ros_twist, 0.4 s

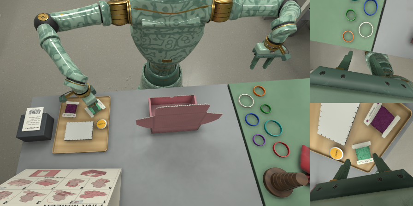R 454 -398 71, 0 0 -100, -79 -62 -1, 67. L 358 399 183, 13 1 -99, -1 -100 -1, 51. Base. Camera 883 -135 911, -44 4 -89, 7 100 2

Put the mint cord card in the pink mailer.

right_twist: {linear: {x: -0.013, y: -0.003, z: -0.102}, angular: {x: 0.00, y: 0.00, z: 0.00}}
right_gripper: {position: 0.067}
left_twist: {linear: {x: 0.000, y: 0.000, z: 0.000}, angular: {x: 0.00, y: 0.00, z: 0.00}}
left_gripper: {position: 0.051}
cmd_vel: {linear: {x: 0.000, y: 0.000}, angular: {z: 0.000}}
